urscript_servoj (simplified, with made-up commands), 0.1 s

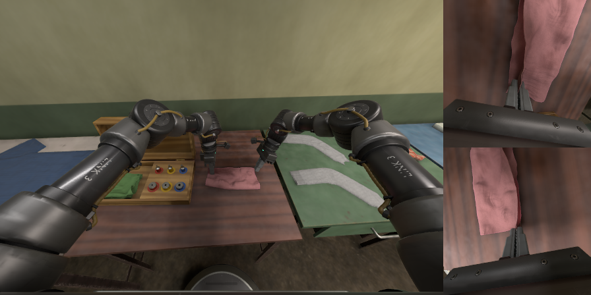R joints 91 17 -129 61 -47 45 -130, 586 -179 28, -28 36 -89, 96 12 -25, 1. L joints 91 -8 -133 51 -57 42 -113, 569 46 25, -27 -7 -96, -96 0 27, 2. Torso joints 753. Base. Head 0 45. Camera 132 0 632, 71 0 -71, 0 -100 0
right: servoj([1.5816, 0.2890, -2.2578, 1.0583, -0.8200, 0.7817, -2.2665])
right: rq_move(252)
left: servoj([1.5879, -0.1389, -2.3272, 0.8987, -0.9888, 0.7373, -1.9769])
left: rq_move(250)
set_torso([0.753])
set_base([0.000, 0.000, 0.0000])
set_head([-0.0005, 0.7844])

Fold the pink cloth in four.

right: servoj([1.5812, 0.2885, -2.2583, 1.0570, -0.8198, 0.7825, -2.2668])
right: rq_move(222)
left: servoj([1.5897, -0.1387, -2.3268, 0.8995, -0.9896, 0.7384, -1.9769])
left: rq_move(218)
set_base([0.000, 0.000, 0.0002])
set_head([0.0019, 0.7847])
